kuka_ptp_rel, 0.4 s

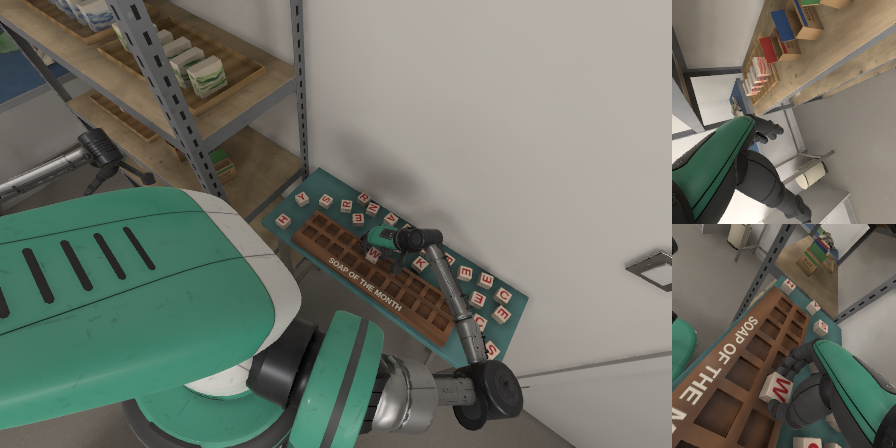R joints 31 61 -39 110 88 -63 -44, 419 -191 44, 1 1 -100, 28 96 1, 31, tips 15 23 124, 24 69 125, 6 69 125, -10 43 56, -22 42 51. L joints 72 116 -68 135 54 -89 23, 266 546 220, -43 57 -70, -90 -35 27, 96, tips 15 12 123, 21 -106 124, 4 -106 125, -13 -107 122, -28 -104 102. Torso joints 307. Base. Camera -17 -186 879, 50 14 -85, 35 -94 5

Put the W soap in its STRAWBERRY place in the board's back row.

R: PTP_REL {A1 -0.20, A2 -0.12, A3 -0.13, A4 -0.14, A5 -0.18, A6 0.24, A7 -0.15}
R: GRIP(16.8)
